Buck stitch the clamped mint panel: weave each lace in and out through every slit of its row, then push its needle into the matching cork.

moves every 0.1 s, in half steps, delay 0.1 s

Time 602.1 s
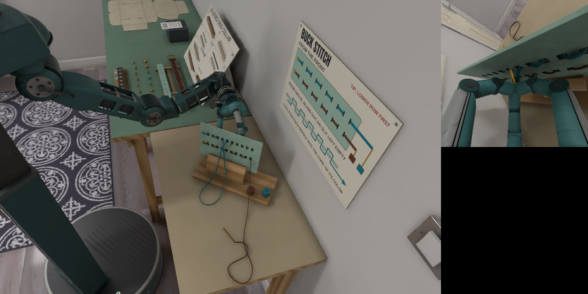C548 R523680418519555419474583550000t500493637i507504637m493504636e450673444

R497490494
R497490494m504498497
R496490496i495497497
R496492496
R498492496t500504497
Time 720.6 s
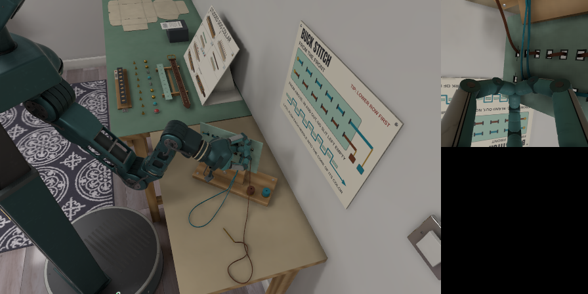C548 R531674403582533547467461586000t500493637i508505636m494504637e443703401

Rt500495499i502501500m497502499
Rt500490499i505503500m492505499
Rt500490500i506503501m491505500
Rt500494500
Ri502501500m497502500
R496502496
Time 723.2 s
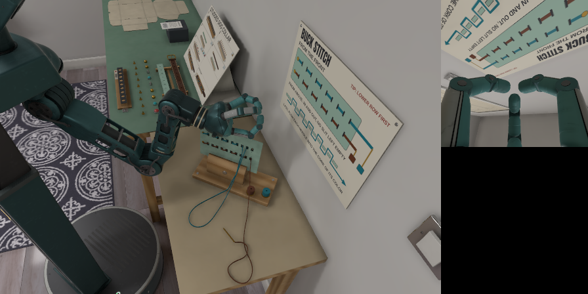C548 R535628397592462488467411533015t500484636i514508636m486508636e453696411

R513506526551526473500
R511516533551524473500
R506526539549524471500
R503536547550526469500
R500546554550524469500
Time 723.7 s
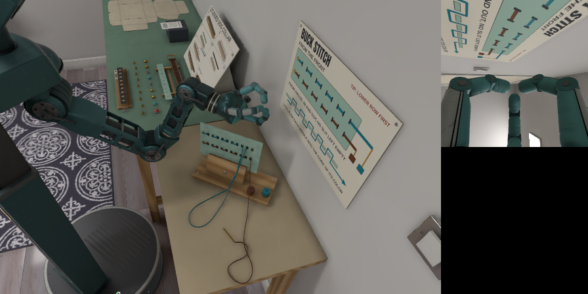C548 R538630403574456449449414501015t500484636i514508636m486508636e452696426

R496556558548524467500
R494566560546524465500
R492576559544522462500
R492584555544520460500
R491590545543520458500
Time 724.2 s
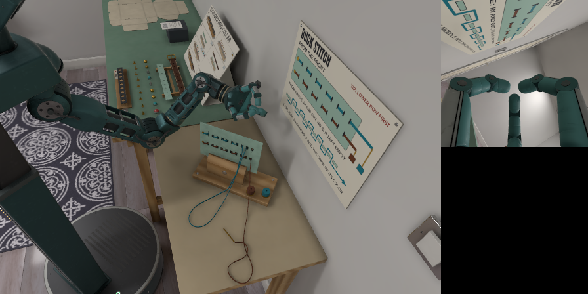C548 R536647418546466418423438482015t500484636i514508636m486508636e448695440

R491594531543522456500
R492596515541522458500
R492592499538522460500
R493578487532520463500
R494562481525518469500
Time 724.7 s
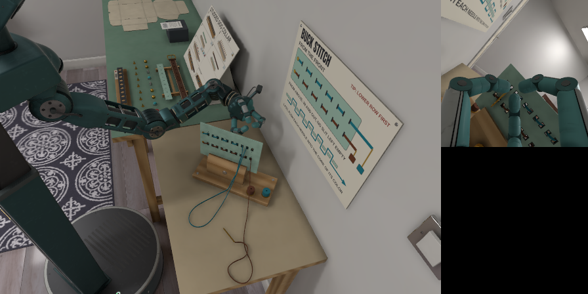C548 R533672425519487403404479484015t500484636i514508636m486508636e449690447

R494546483519514476500
R495530487514510483500
R497518492509506491500
hold
hold
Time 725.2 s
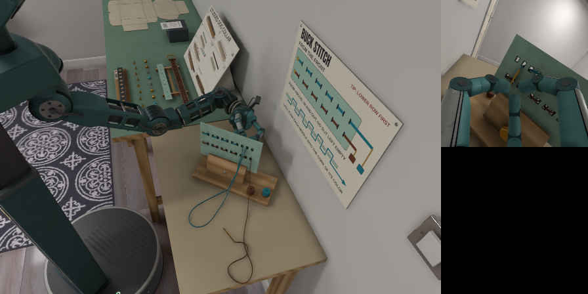C548 R532683421506500400400500494015t500484636i514508636m486508636e452687447

hold
R500498498
Re502512500
Re502522500
Re502526502
R500498502e504524502
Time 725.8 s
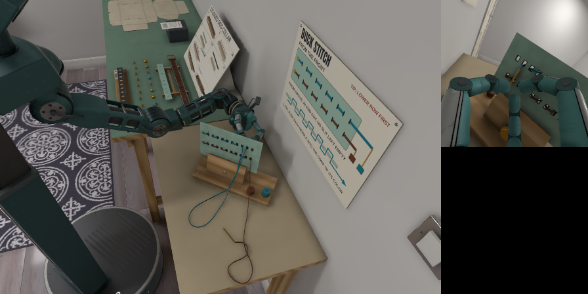C548 R532683420506500400400500494015t500484636i514508636m486508636e452689447

Re504522502
R500500500
Re502508500
hold
hold
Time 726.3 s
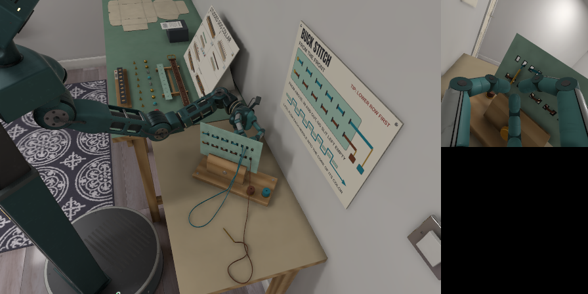C548 R532683420506500400400500494015t500484636i514508636m486508636e453694447

hold
hold
R499500492500504500500
R498498484500510500500
R497496474500516500500
R499496470500518500500
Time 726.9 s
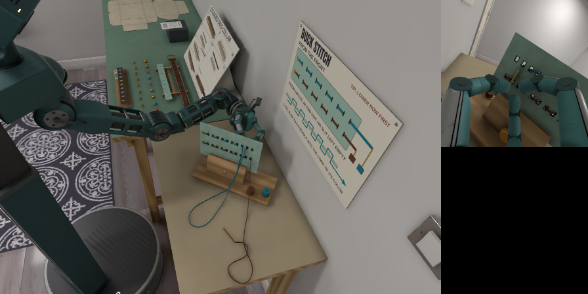C548 R532683419502500400400500498015t500484636i514508636m486508636e454693447

R499496470500518500500
R499496472500516500500
R497498476500512500500
R496498477500508500500
R496500479500506500500
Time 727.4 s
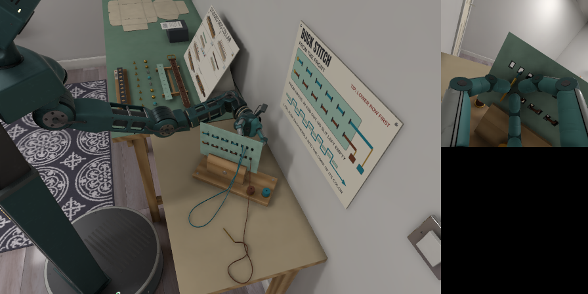C548 R531682411488500401401500512015t500484636i514508636m486508636e460686444

R498500484500504500500
R499500490
R499498490500502500500i501501501
hold
Rm499501501
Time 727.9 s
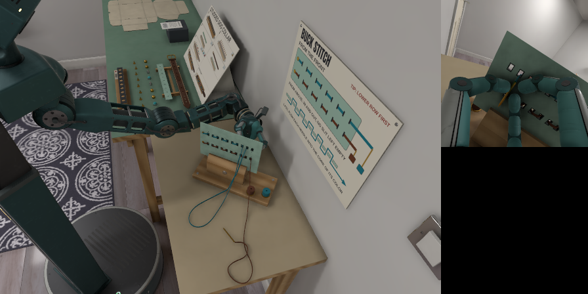C548 R530682409484500401401500516015t500484636i513508636m487508636e461685443

R499500492
Ri502501502m498501502
R499500494
R504500502500494500500
R507500511500490500500
R506500515502488504500i502501502m498501502
R506500515503492508500i501500500m500500501
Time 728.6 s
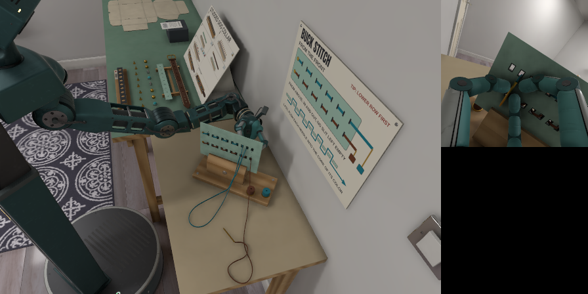C548 R531682409487500401401500513017t500484636i515508637m485508637e460686444

R505500509504496517500i499500499m501500499
R504500502508498523500
R502500498511500527500
R502500498511500531500
R504500496510500535500
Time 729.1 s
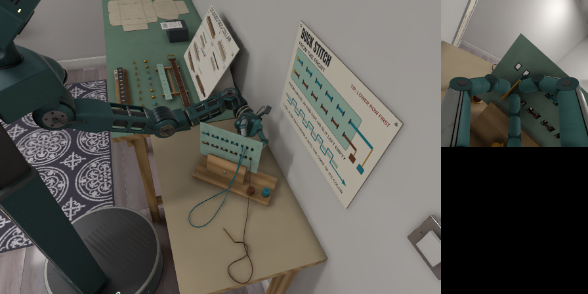C548 R532682411490504401402483509017t500484636i515508637m486508637e460685444

R504502496512500535500
R504500498512502535500
R502500498513500534500
R502498498511500527500
R502500498508500521500
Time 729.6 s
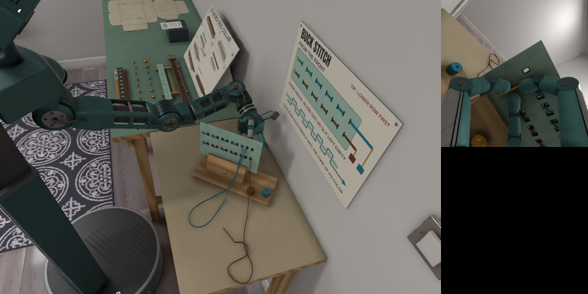C548 R533683411488510401413452506016t500484636i514508637m486508636e464678444

R502500498506502517500
R502500500505500513500
hold
hold
R499498492500506500500
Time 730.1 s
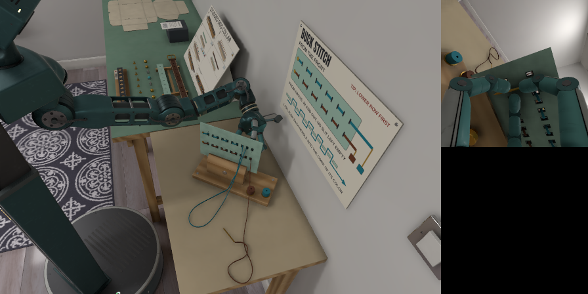C548 R534683410486514402420440503016t500484636i514508637m486508636e466672444

R498498484500510500500
R496498481500510500500
R496500485500508500500
R497498492
hold
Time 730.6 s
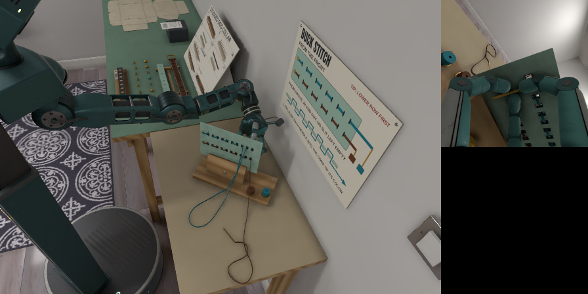C548 R533683408480513403421440508016t500484636i514508636m486508636e468667443

R499500494
hold
Rm499500502
hold
Ri500500501
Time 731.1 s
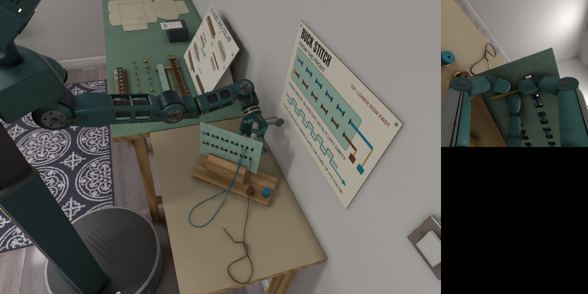C548 R533683408479513403421440509016t500484636i514508636m486508635e468667443

hold
hold
Rm498501502
hold
hold
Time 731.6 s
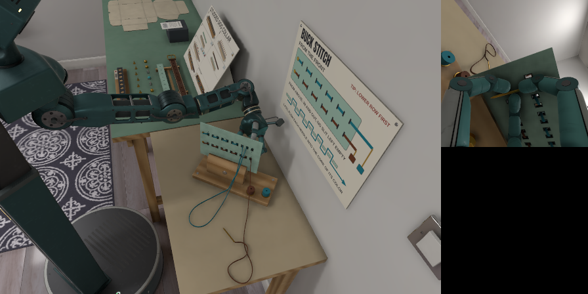C548 R533683408479513403421440509015t500484636i514508636m487508636e468667443

Rm498501503
hold
hold
hold
Rm497502503
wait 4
Rm496502503
hold
hold
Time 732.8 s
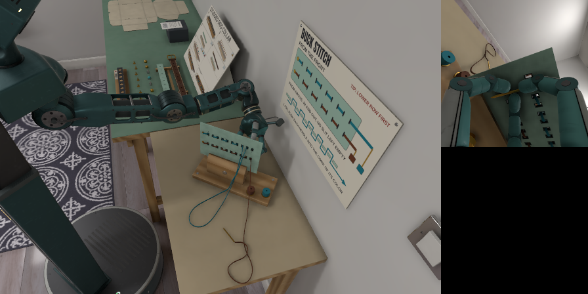C548 R533683408479513403421440509015t500484636i514508637m487508636e468667443

Ri501500500
hold
hold
R502500496500498500500m496503504
R504500500500496500500
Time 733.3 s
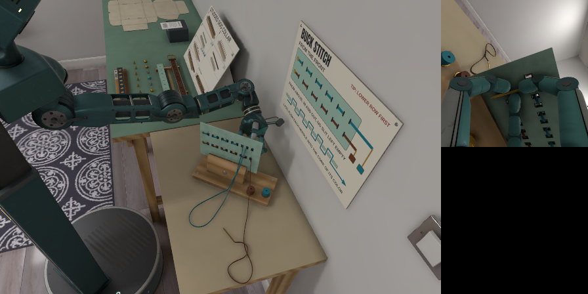C548 R533683408479513403421440509016t500484636i514508636m486508636e468667443

R506500497500496500500
R507500491500496500500
R507500487m497502502
R506502485500498500500m498501501
R504500484
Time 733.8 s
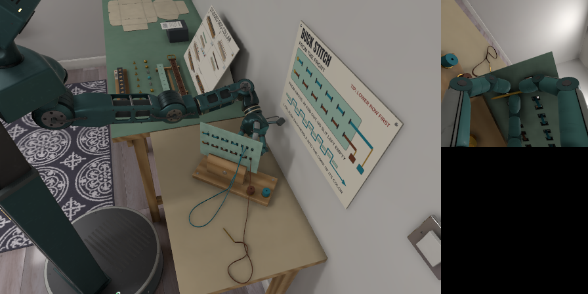C548 R534683408482514403420440506018t500484636i514508636m484509637e468667442

Rm499501502
hold
Rm499500503
Rt500503500i498499500m501499502
Rt500505500i496498500m504498501
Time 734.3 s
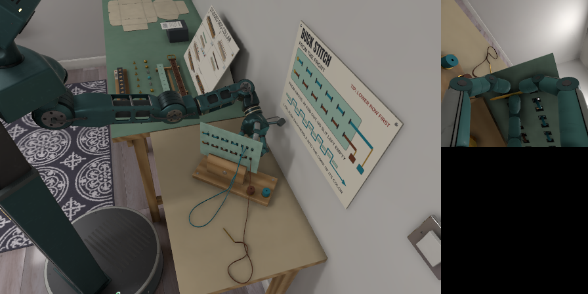C548 R534683407482514403420440506017t500484636i514508636m485509636e468667442

Ri496497500m504498501
Rt500504500i496498500m503498501
Rt500504500i496498500m503498501
Rt500504500i496498500m503498501
Rt500505499i496498500m499501501
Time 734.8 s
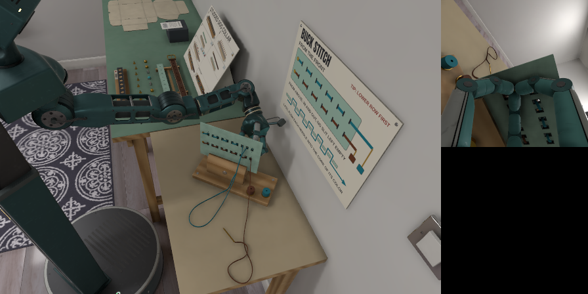C548 R534683407482514403420440506004t500490637i509505636m491505635e468667442

Rt500505499i496498500
Rt500503497i497498497m503498498
Rt500507494i492495493m510494494
Rt500511490i486492487m515491488
Rt500512490i485491486m517490487
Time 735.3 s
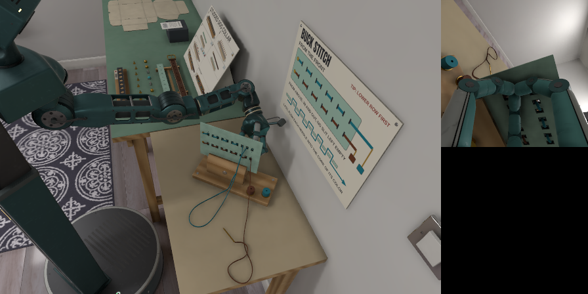C548 R535682407482514403420440506002t500492637i507504636m490506635e468667442

hold
Rt500512490
hold
hold
R500500496
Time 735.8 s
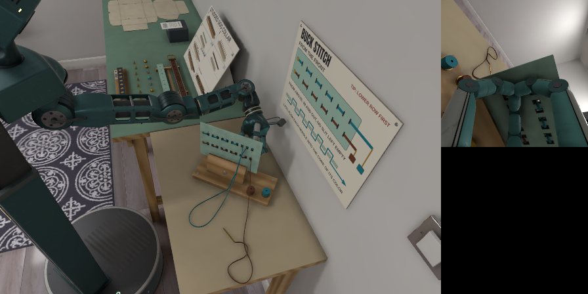C548 R535682407482514403420440506001t500492637i506503636m490506635e468667442

R504500504500496500500
R507498513500492500500
R510498519500490500500
R510498521
R505498513500496500500
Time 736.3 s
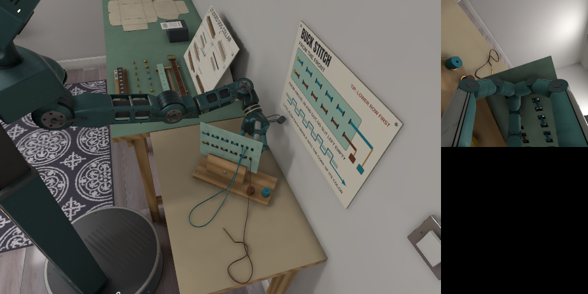C548 R536682409486514402420440503000t500493636i506503636m491505636e468667443

R502498504
hold
hold
hold
R490508515508502499500
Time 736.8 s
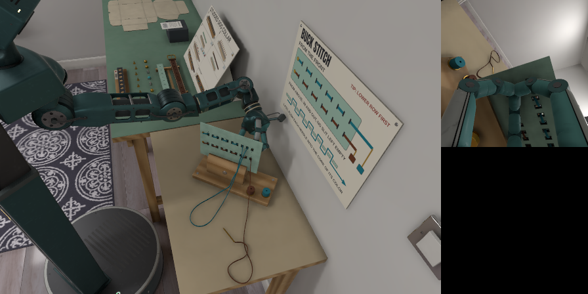C548 R537682410488514402420440502000t500493636i506503636m491505636e468666444

R481516530516502498500
R475524546526502497500
R472530553534502498500
R474534556538500498500
R476536554538498498500
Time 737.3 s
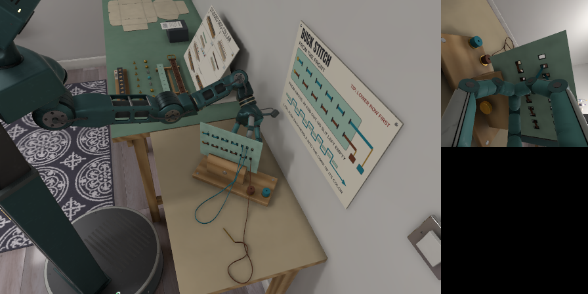C548 R531688421487535407419442489000t500493636i506503636m491505636e465671447

R480534552538498498500
R484532553538498498500
R486532553538496498500
R489532551538494498500
R491532551538492498500
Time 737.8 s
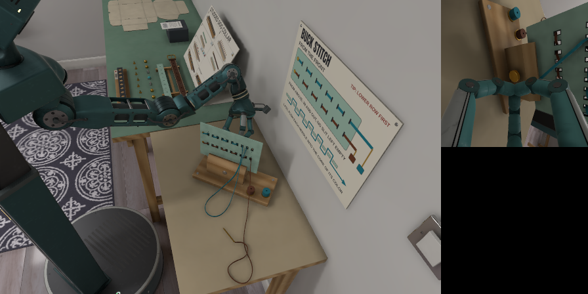C548 R527698436491565425419452468000t500493636i506503636m491505636e462677448

R495530552540492498500
R495528552538494498500
R495528552538494498500
R495528552538492498500
R495528552538492498500
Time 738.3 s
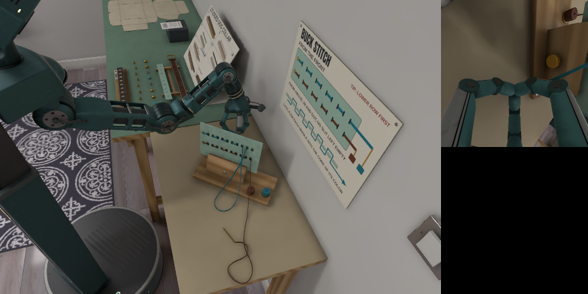C548 R525707451497588452421469447000t500493636i506503636m491505636e461683446

R493528550538492500500
R491530549538492500500
R491530549540492500500
R489528547538492500500
R490530537532494499500
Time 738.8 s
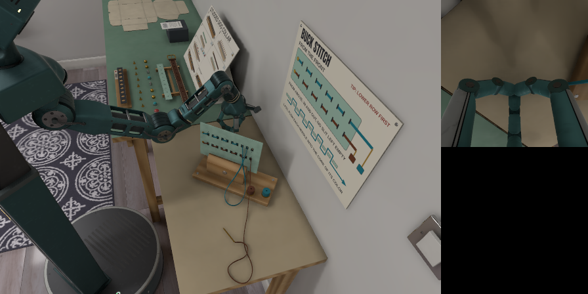C548 R523715465500599485426490434000t500493636i506503636m491505636e458690442

R491532527524496501500
R494532515
R497528506504500500500
R500518500
hold
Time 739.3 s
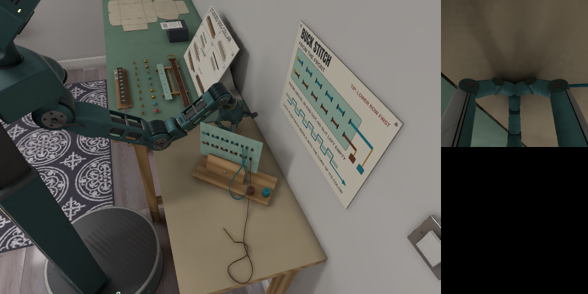C548 R521723471500600500427500432000t500493636i506503636m491505636e455697439

Rt500510492i487493488m514492489
Rt500508495i491495492m511493493
Rt500505497i494496495m508495495
Rt500503498i497498497m505497497
hold
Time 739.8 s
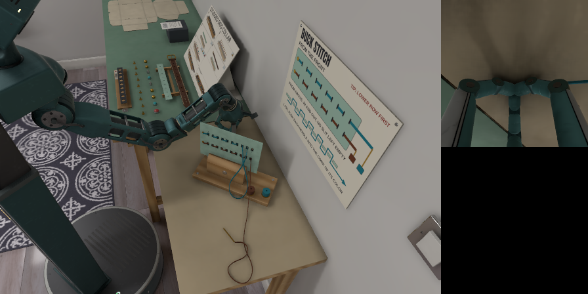C548 R522723471500600500427500432000t500493636i506503636m491505636e454697438

hold
Rm505497497
Rt500502499i498499498m504498498
Rt500497499i502501499m500500499
Rt500492500i507504500m496502500
Rt500492501i508504501m495503501
Rt500493501i507504501
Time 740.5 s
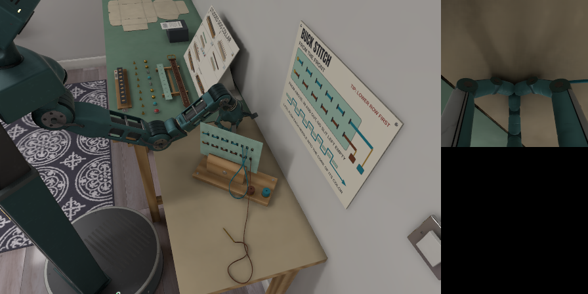C548 R522723471500600500427500432005t500489636i508505636m490506635e454697438

Rt500497500i503502500
hold
hold
R500494502500498500500
R498482502500496500500
R498478500500486500500
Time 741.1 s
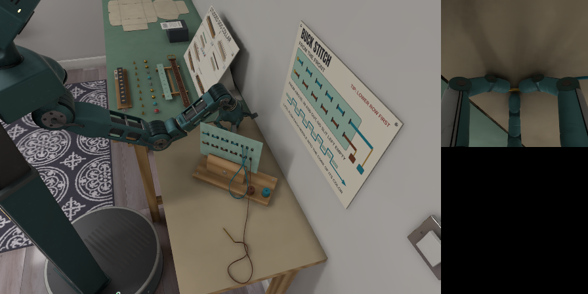C548 R522723471500600500427500431017t500483636i514508636m486508637e455697438

R498484500500472500500
R496490500500460500500
R494492499500450500500
R494492499500442500500
R494490499500436502500
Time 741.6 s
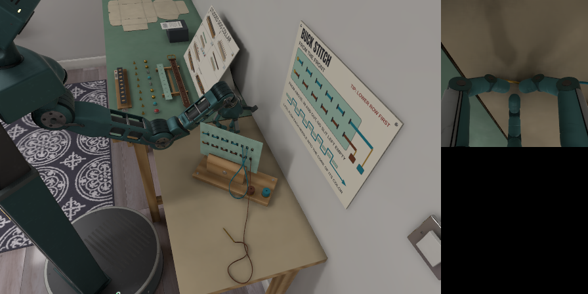C548 R521719471501600499450500414017t500483636i514508636m486508637e457694437

R492490499500438502500
R492488499502440500500
R494490499502446500500
R496492500500454502500
R496494500500466502500
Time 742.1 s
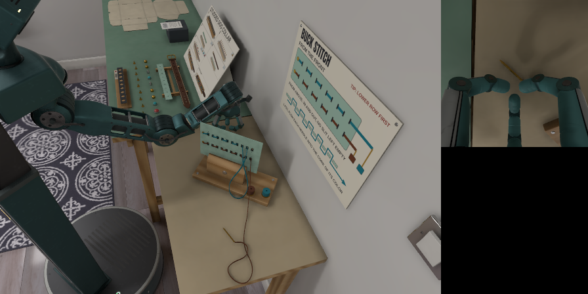C548 R519716471501600500503500400017t500483636i514508636m486508637e462687436

R498496500500476500500
R498498500500486500500
hold
hold
R502502500
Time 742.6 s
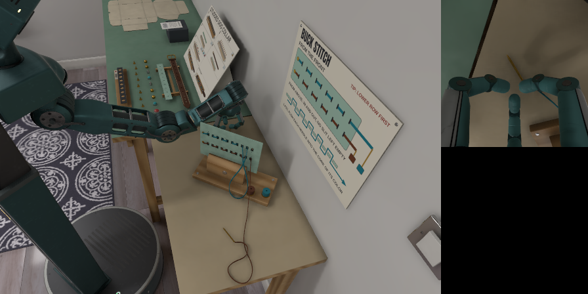C548 R518715471500600500523500403017t500483636i514508636m486508637e464684436

R508510503
R512520505500502500500
R513524507
R511524507
R506522503
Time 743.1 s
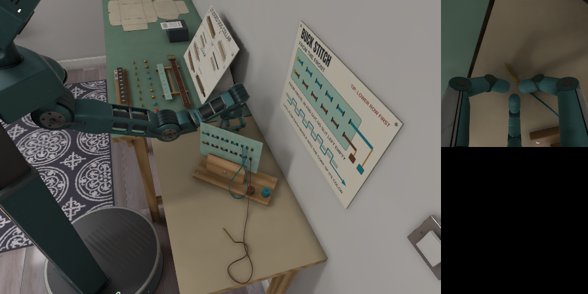C548 R521719472500600500522500403017t500483636i514508636m486508637e464682437

R500520498
R499512492
R497504488
R495504489
R497506492
